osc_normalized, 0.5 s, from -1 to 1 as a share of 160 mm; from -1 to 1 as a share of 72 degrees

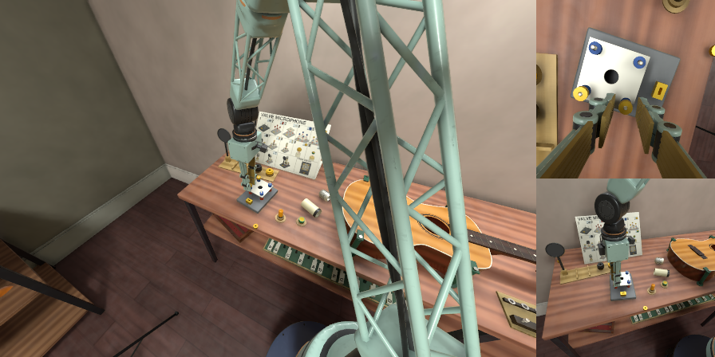R 667 240 85, 0 0 -100, -87 49 0, 34. Base. Head -5 42. Camera 63 203 653, 74 -6 -67, -8 -100 0

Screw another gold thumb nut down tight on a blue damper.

[-0.188, -0.017, 0.275, 0.000, -0.001, 0.153, 0.61, 0.000, 0.000, 0.000, 0.000, 0.000]
